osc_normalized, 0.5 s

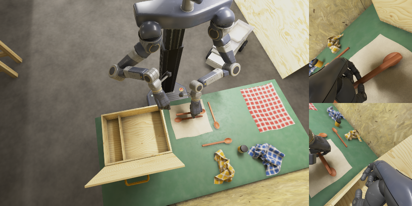R 390 -198 1082, 0 0 -100, 94 34 0, 12, tips 18 28 106, 17 66 108, 6 43 74, -10 40 66, -21 39 60. L 430 14 893, 0 0 -100, -100 7 0, 2, tips 17 -34 106, 18 -58 108, 6 -45 64, -10 -42 57, -22 -41 53. Base. Camera 766 -342 2060, -38 8 -92, 23 97 0

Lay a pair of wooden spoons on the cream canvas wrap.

[0.000, 0.000, 0.000, 0.000, 0.000, 0.000, 0.75, 0.000, 0.000, 0.000, 0.000, 0.000, 0.000, 0.000, 0.000, 0.000, 0.000, 0.000, 0.000, 0.000, 0.000, 0.000, -0.002, -0.005, -0.089, -0.001, -0.012, 0.013, 1.00, 0.000, 0.000, 0.000, 0.000, 0.000, 0.000, 0.000, 0.000, 0.000, 0.000, 0.000, 0.000, 0.000, 0.000, 0.000, 0.000, 0.000, 0.000]
